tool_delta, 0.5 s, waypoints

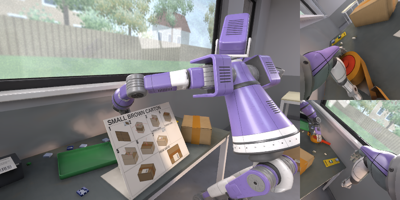R 470 136 1332, -25 97 6, -93 -26 25, 78, tips 15 0 125, 21 94 126, 4 94 126, -12 94 122. L -92 443 1047, 1 100 5, -72 5 -69, 96, tips 15 31 112, 21 -126 111, 4 -125 113, -12 -125 110. Base. Camera 477, 0 22 98, 100 -2 0

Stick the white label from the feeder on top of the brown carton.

Rt500500500m500500500r500500500 L510491312512491449500t499500500i500502501m500500500r500500500
